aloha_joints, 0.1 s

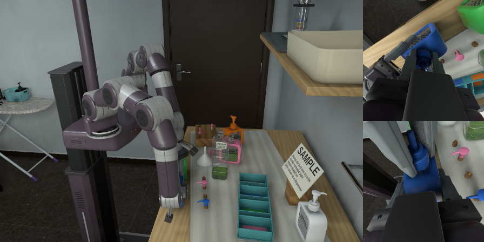R joints 35 63 25 88 -132 -63 3, 331 -198 75, -10 87 -49, 99 11 0, 58. L joints -54 51 10 85 0 34 -165, 328 -185 128, 0 0 -100, 63 78 0, 31. Torso joints 839. Base. Camera 518 -1069 742, -16 90 -40, 99 17 -3
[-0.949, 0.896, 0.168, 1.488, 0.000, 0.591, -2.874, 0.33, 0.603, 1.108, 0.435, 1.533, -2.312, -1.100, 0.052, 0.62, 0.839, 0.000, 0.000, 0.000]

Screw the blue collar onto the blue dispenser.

[-0.949, 0.893, 0.172, 1.493, -0.005, 0.577, -2.876, 0.47, 0.602, 1.107, 0.433, 1.533, -2.318, -1.099, 0.062, 0.51, 0.839, 0.000, 0.000, 0.000]
